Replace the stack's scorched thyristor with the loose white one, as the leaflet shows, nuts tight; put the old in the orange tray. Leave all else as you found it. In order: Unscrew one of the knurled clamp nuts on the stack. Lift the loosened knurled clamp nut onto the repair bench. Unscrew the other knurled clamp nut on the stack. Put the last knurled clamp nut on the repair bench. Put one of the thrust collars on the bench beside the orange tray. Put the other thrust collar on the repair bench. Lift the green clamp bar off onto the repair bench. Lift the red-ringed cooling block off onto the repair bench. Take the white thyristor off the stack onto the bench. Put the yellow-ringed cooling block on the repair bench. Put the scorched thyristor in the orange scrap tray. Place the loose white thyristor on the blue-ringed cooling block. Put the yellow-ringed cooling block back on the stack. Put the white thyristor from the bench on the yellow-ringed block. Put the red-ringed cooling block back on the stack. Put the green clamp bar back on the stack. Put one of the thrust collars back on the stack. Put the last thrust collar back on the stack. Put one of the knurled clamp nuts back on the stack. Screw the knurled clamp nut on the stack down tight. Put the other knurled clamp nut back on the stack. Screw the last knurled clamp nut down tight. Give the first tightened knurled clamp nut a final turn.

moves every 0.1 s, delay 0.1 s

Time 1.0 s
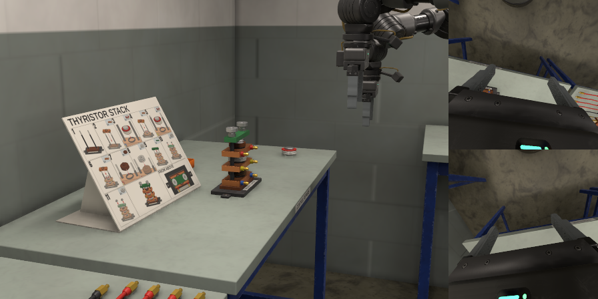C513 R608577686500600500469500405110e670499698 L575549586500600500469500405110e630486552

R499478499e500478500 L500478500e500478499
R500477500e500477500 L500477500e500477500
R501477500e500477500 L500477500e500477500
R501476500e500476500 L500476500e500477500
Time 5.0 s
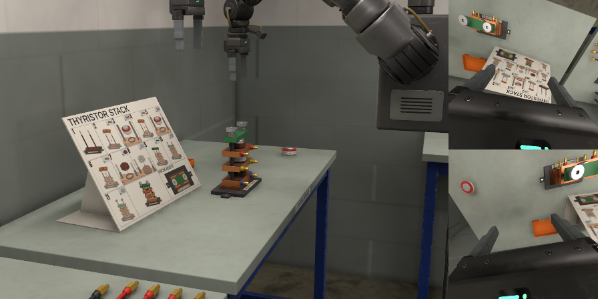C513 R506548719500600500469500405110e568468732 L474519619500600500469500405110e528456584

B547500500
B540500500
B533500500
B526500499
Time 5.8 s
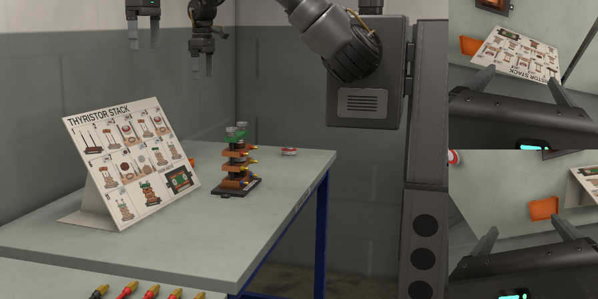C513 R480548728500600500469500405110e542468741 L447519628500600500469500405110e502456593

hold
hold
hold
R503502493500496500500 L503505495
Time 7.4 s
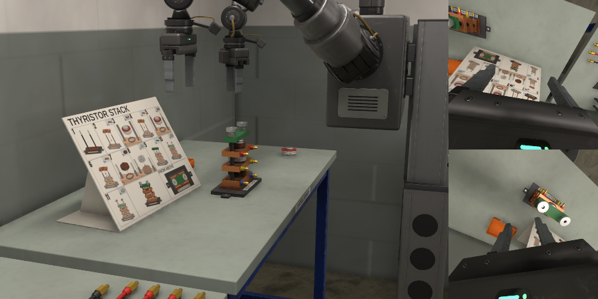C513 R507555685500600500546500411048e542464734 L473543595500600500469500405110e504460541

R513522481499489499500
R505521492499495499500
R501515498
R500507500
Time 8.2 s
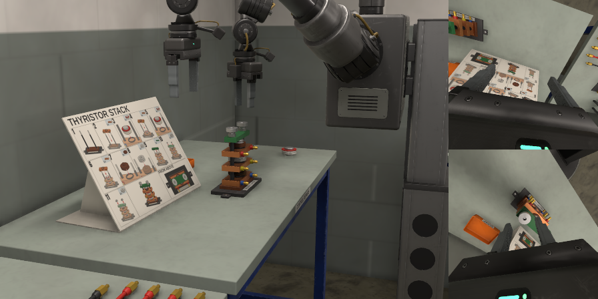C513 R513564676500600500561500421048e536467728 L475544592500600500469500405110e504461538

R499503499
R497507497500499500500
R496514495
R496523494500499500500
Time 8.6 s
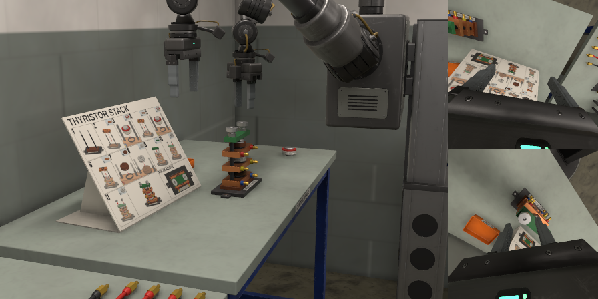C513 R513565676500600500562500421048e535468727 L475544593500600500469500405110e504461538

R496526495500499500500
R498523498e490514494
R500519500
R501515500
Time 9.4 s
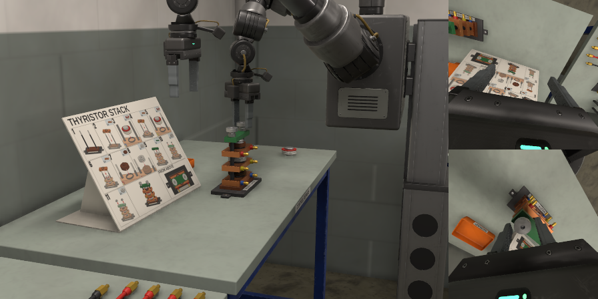C513 R511579674500600500563500422048e529477724 L475544593500600500469500405110e504461538

hold
hold
R500500501500500501476
hold
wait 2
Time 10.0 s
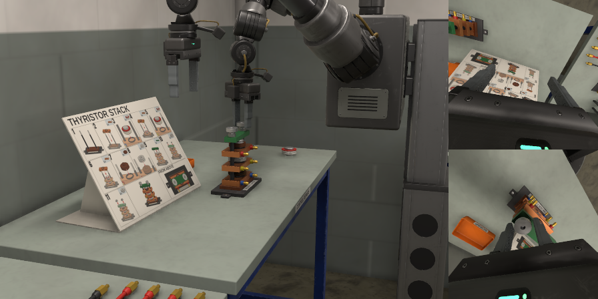C513 R511579674500600500563500422034e529477725 L475544593500600500469500405110e504461538

hold
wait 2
R500500500500496500500
R500500500500478500500
R500500500500456500500e502494496
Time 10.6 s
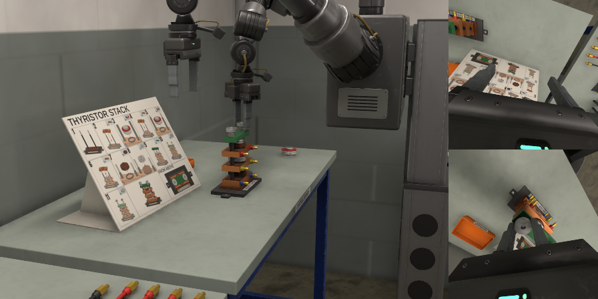C513 R511579674500600500565500424033e529477724 L475544593500600500469500405110e504461538

R500500500500443500500
R500499501501441500500
R500499501501439500500e503492494
R500499501500440500500
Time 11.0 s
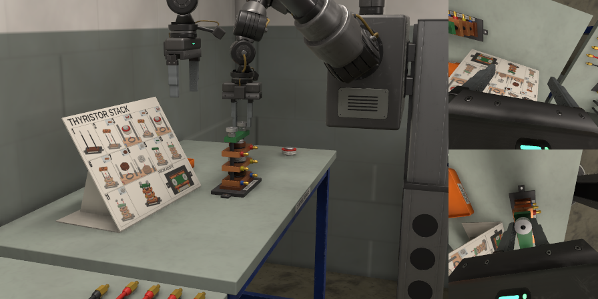C513 R511579674500600500599500488032e530476723 L475544592500600500469500405110e504461538

R500499501500440500500
R499499501500440501500e503492493
R499499501500440501500
R499499501500440501500
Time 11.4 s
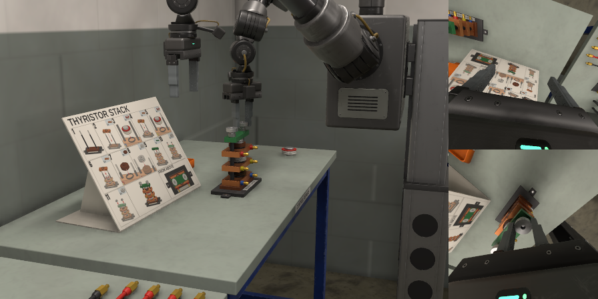C513 R511579674500600500577500564032e531473722 L475544593500600500469500405110e504461538

R499499501500440501500e503493494
R499499500500441501500
R499499500500441501500
R499499500500440501500e503493494
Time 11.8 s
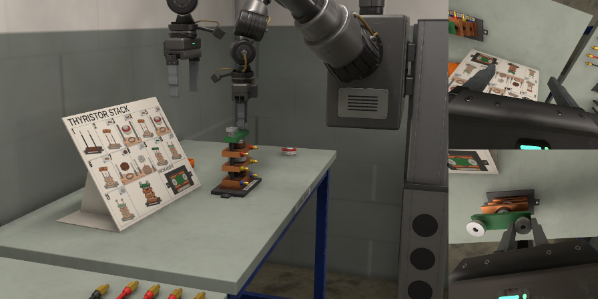C513 R512579674500600500507500600032e532470719 L475544593500600500469500405110e504461538

R499499500500440501500
R499499500500441501500e504492493
R499499500500441500500
R499499500500440500500
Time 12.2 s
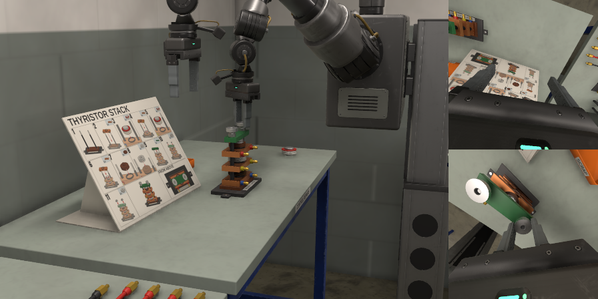C513 R512579674500600500433500574032e533468717 L475544593500600500469500405110e504461538

R499499499500440500500e503493493
R499499499500440500500
R499499499500440500500
R500499499500441500500e500501502
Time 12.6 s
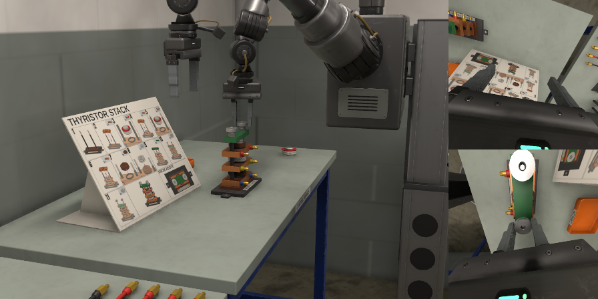C513 R511579674500600500400500502032e534465714 L475544593500600500469500405110e504461538

R500499499500441500500
R500499499500440500500
R500499499500440500500
R500499499500443500500e503494493
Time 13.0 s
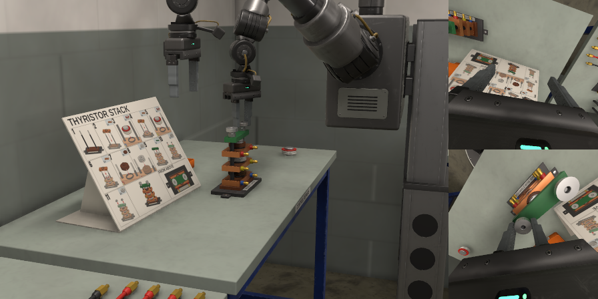C513 R511579674500600500429500430032e534465714 L475544593500600500469500405110e504461538

R500499499500454500500
R500499500500469500500
R500499500500478500500
R500499500500480500500e502496495
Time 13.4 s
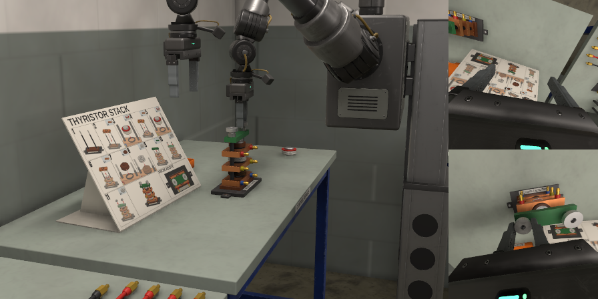C513 R511579674500600500478500403032e535464712 L475544593500600500469500405110e504461538

R501500499500479500500e507487480
R501500499500482500510e515476456
R501500500500489500509e514480460
hold
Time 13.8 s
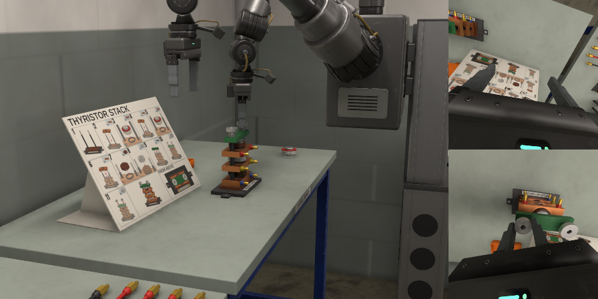C513 R511579674500600500504500400032e537459704 L475544593500600500469500405110e504461538

R500499501
R499500502500500500500
hold
hold
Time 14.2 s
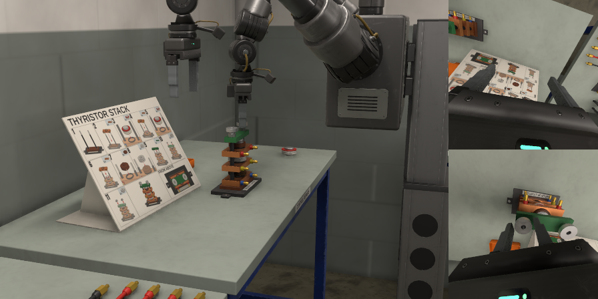C513 R511579674500600500505500400041e539456699 L475544593500600500469500405110e504461538

hold
hold
hold
hold
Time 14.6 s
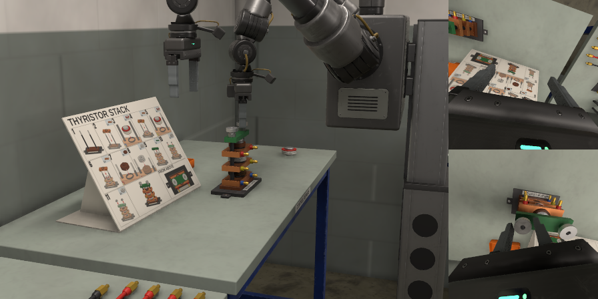C513 R511579674500600500505500400041e539457699 L475544592500600500469500405110e504461538

hold
R501499500
R501499499500504500500
R501499500500522500500e493509522
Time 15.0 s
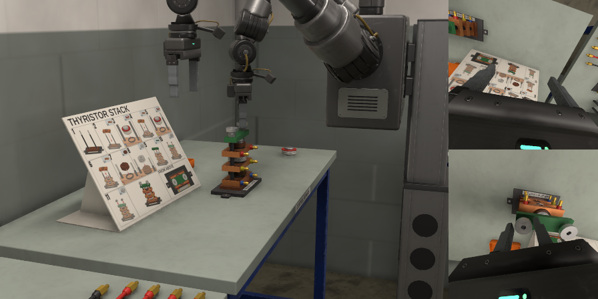C513 R511579674500600500505500400041e539457699 L475544593500600500469500405110e504461538

R500500500500543500500e486521541
R500500501500557500500e483528547
R499501502500560500500
R500500501500559500500
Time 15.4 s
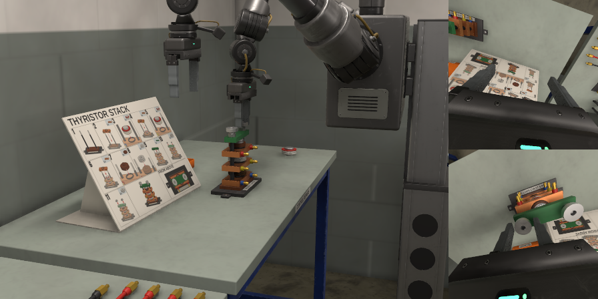C513 R511578674500600500449500414041e535463711 L475544593500600500469500405110e504461538

R501500499500559500500
R501499498500560500500
R500500500500559500500e498505505
R500500501500560500500
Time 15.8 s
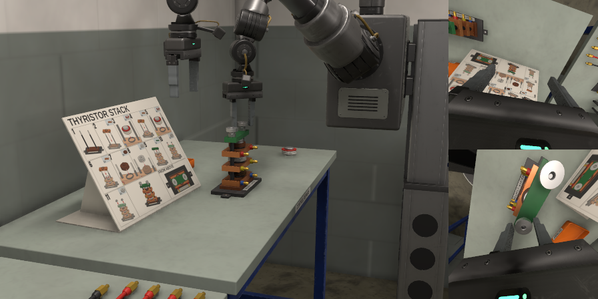C513 R511578674500600500403500477041e533467717 L475544592500600500469500405110e504461538

R500501501500560500500
R500500500500560500500
R500499500500559500500e498505504
R500500500500559500500
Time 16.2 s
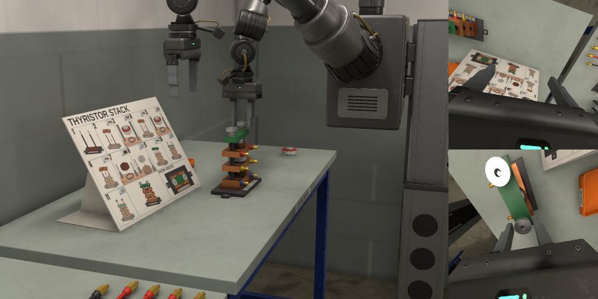C513 R511579674500600500417500555041e532470719 L475544593500600500469500405110e504461538

R500500500500559500500
R500500500500559500500e498505504
R500500500500560500500
R501500499500560500500
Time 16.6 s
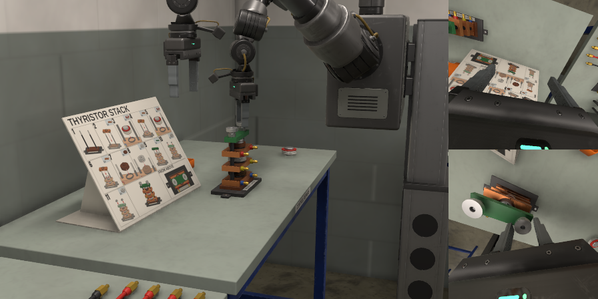C513 R511578674500600500482500598041e531472721 L475544593500600500469500405110e504461538

R501500500500560500500
R500500500500559500500e498505503
R500500501500559500500
R500500500500559500500
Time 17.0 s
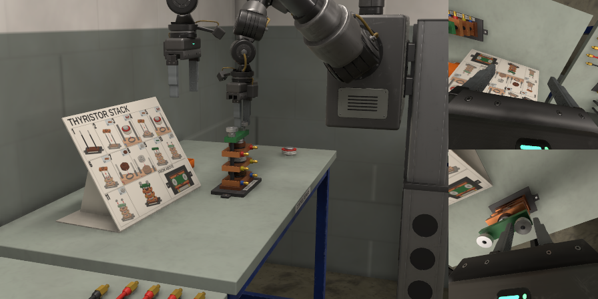C513 R511579674500600500560500580041e530475723 L475544593500600500469500405110e504461538

R500500500500559500500
R500500500500560500500e498505502
R500500500500559500500
R500500500500560500500
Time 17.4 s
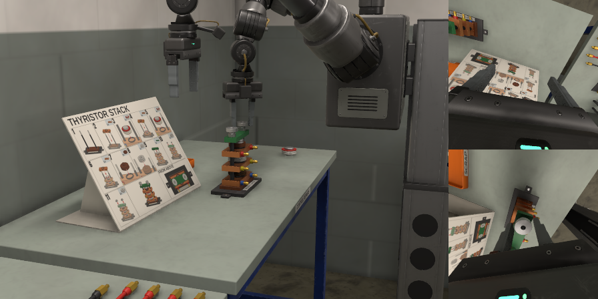C513 R511579674499600500599501512041e529477725 L475544593500600500469500405110e504461538

R500500500500559499500
R500500500500559500500e498506503
R501500500500560500500
R501500500500559500500e499504502
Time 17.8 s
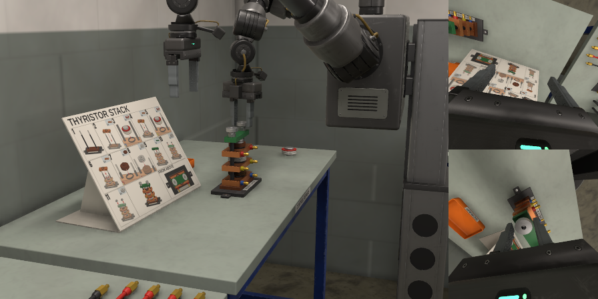C513 R511579674500600500578500437041e528480726 L475544593500600500469500405110e504461538

R500499500500556500500
R500500500500537500500
R500500500500516500500
hold
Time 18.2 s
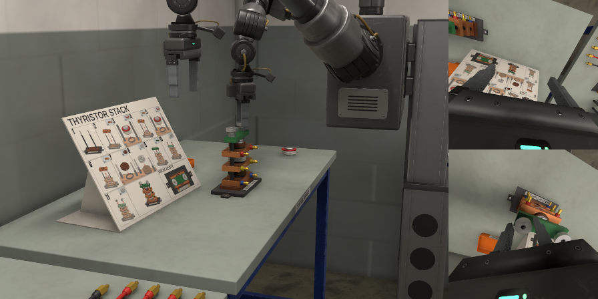C513 R511579674500600500526500403041e528482727 L475544593500600500469500405110e504461538

R500500500500500500483
hold
hold
hold
hold
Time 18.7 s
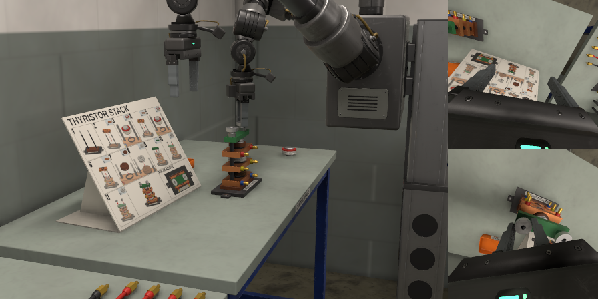C513 R511579674500600500525500403034e527482727 L475544593500600500469500405110e504461538

hold
R501500500500496500500
R501500500500478500500
R501500500500457500500e502494498
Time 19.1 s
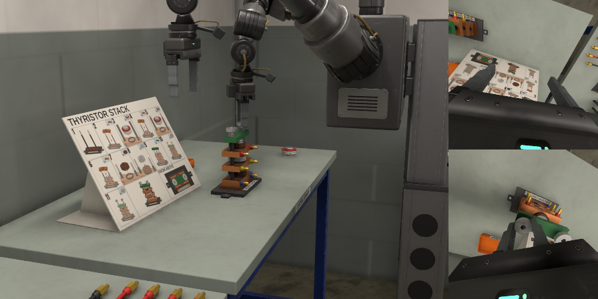C513 R511579674500600500529500404033e527482727 L475544593500600500469500405110e504461538

R501500500500444500500
R500500500500441500500
R500500500500440500500e503492497
R500500500500440500500
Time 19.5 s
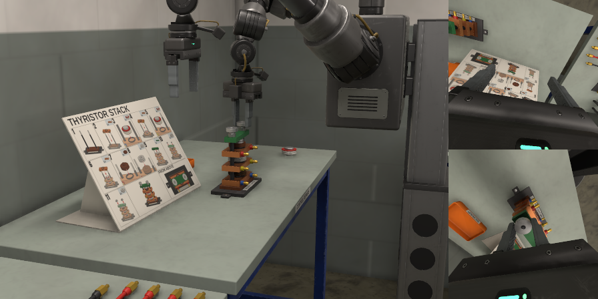C513 R511579674500600500586500449033e528480726 L475544592500600500469500405110e504461538

R500500500500441500500
R500500500500440500500e502493496
R500500500500440500500
R500500501500441500500
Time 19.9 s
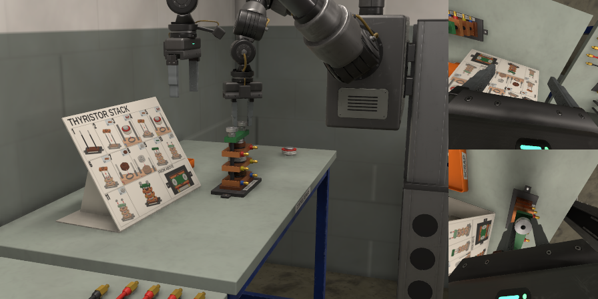C513 R511578674500600500596500527033e529477725 L475544593500600500469500405110e504461538

R500500501500440500500e503493495
R500500500500440500500
R500500500501441500500
R500500500500440500500
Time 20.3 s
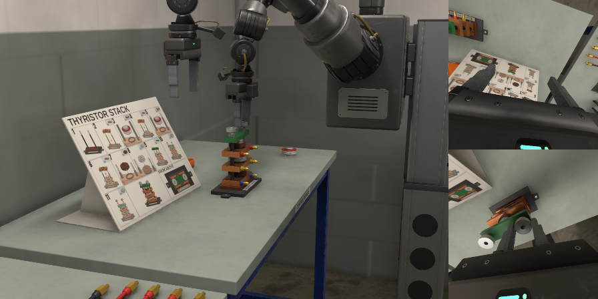C513 R511578674500600500547500588033e530474723 L475544592500600500469500405110e504461538

R500500500500440500500e503492494
R500500500500440500500
R500500500500440500500
R500500500500440500500
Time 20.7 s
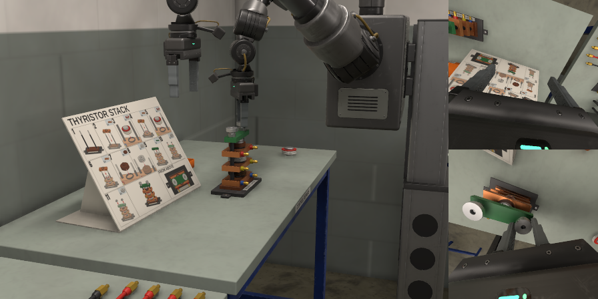C513 R511578674500600500468500595033e531472721 L475544592500600500469500405110e504461538

R500500500500440501500e503492494
R500500500500440501500
R500500500500440500500
R500500500500441500500e503493493
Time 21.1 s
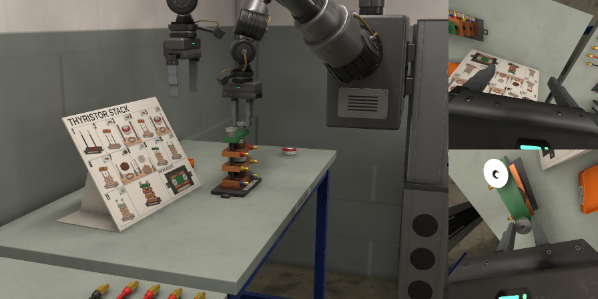C513 R511578674500600500409500542033e532469719 L475544593500600500469500405110e504461538

R500500500500440500500
R500500500500441500500
R500500500500440500500
R500500500500440501500e503493493
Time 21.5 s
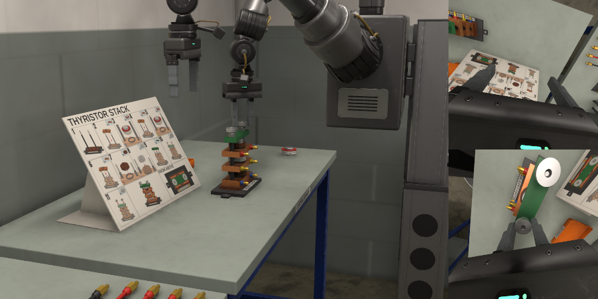C513 R511578674500600500407500464033e533467717 L475544592500600500469500405110e504461538

R500500500500440501500
R500500500500443500500
R500500500500457500500
R500500500500473500500
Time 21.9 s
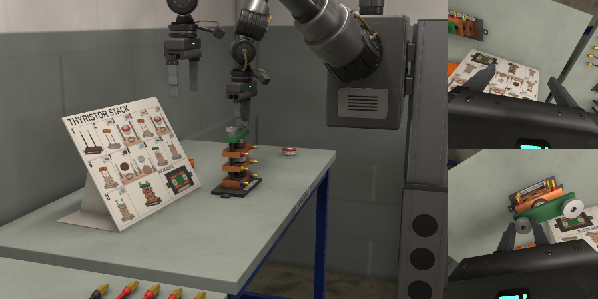C513 R511578674500600500460500408033e534465714 L475544592500600500469500405110e504461538

R500500500500481500500
R501500500500484500500e502496496
R501500500500484500500
R501500500500484500500
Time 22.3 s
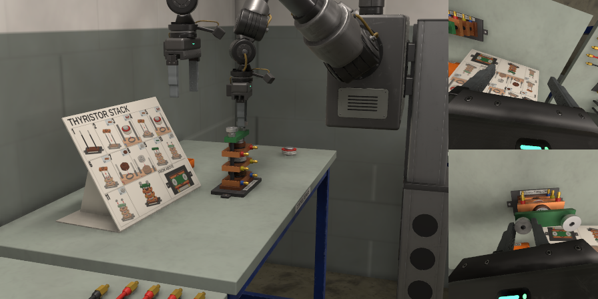C513 R511578674500600500485500401033e534464713 L475544593500600500469500405110e504461538

R501501499500484500500e511481468
R501500500500488500510e517472451
R501500500500494500508
R501500500501498500500e505493485
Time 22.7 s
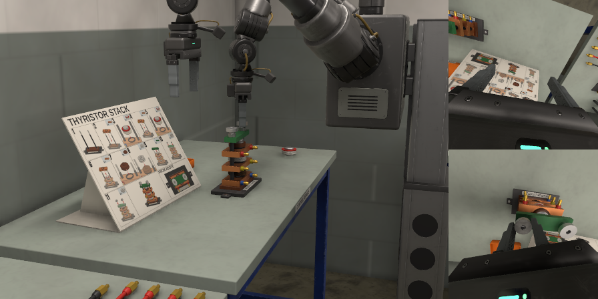C513 R511578674500600500504500400033e538458703 L475544593500600500469500405110e504461538

Re502498494
R499500503
hold
hold
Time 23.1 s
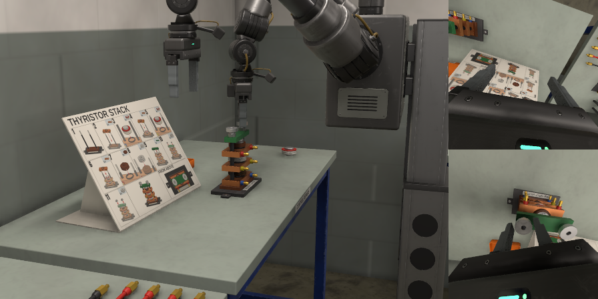C513 R511578674500600500505500400041e539456699 L475544593500600500469500405110e504461538

hold
hold
hold
hold
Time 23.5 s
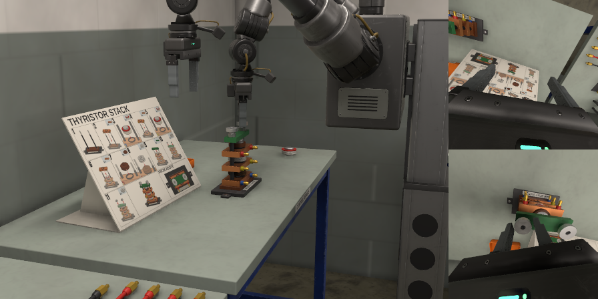C513 R511578674500600500505500400041e539456699 L475544592500600500469500405110e504461538

hold
hold
R501500499500522500500e493510523
R500500500499545500500e487520541
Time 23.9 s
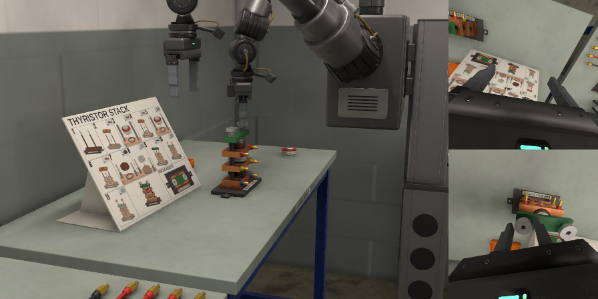C513 R511578674500600500504500400041e539456699 L475544592500600500469500405110e504461538

R500500501499559500500e485526544
R499500502500560500500e488521530
R500500500500559500500
R500500499500559500500
